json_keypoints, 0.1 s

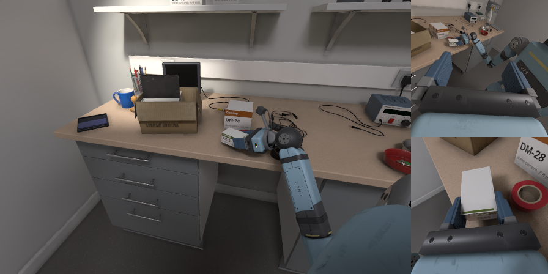R 485 -557 1030, 92 14 -37, 15 -99 0, 53. L 547 32 1359, -33 -94 -8, -94 32 13, 94. Camera 134 -60 1411, 63 -57 -53, -67 -74 0
{"right": {"points": [375.4, -574.0, 1074.8, 480.0, -521.3, 1030.0, 490.9, -593.2, 1030.0]}, "left": {"points": [586.6, 144.6, 1369.1, 493.2, 50.2, 1366.6, 600.1, 13.5, 1352.2]}}

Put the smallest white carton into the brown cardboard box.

{"right": {"points": [378.2, -572.7, 1120.0, 482.8, -522.2, 1073.9, 491.5, -591.7, 1070.7]}, "left": {"points": [586.5, 144.7, 1369.1, 493.0, 50.4, 1366.7, 600.0, 13.7, 1352.3]}}
